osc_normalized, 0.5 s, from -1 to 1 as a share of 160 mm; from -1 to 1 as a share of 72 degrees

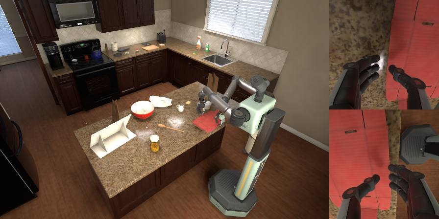R 379 -7 959, 10 0 -99, -99 -1 -10, 19, tips 0 -19 145, 23 18 147, 0 18 147, -23 18 147. L 631 -7 957, -10 1 -99, -99 0 10, 19, tips 0 19 145, 23 -18 147, 0 -18 146, -23 -18 147. Base. Camera -490 1450 2303, 63 -51 -59, -63 -78 0

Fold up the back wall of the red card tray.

[-0.031, 0.004, -0.103, 0.000, 0.000, 0.000, 0.69, 0.000, 0.000, 0.000, 0.000, 0.000, 0.000, 0.000, 0.000, 0.000, 0.000, 0.000, 0.000, -0.010, -0.011, -0.105, -0.004, -0.005, 0.007, 0.69, 0.000, 0.000, 0.000, 0.000, 0.000, 0.000, 0.000, 0.000, 0.000, 0.000, 0.000, 0.000, 0.000, 0.000, 0.000]
